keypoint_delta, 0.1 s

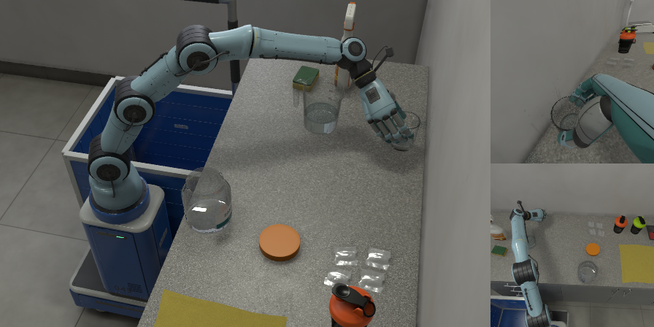R 427 1134 1299, 64 77 -1, -2 0 -100, 71, tips 17 10 148, 25 99 149, 4 98 149, -14 93 145, -33 95 130. Camera 2123, -2 70 71, 100 3 0

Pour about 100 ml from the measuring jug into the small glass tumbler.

R497502497499501485500501514t502518499i500491499m500493499r500501500l500500500
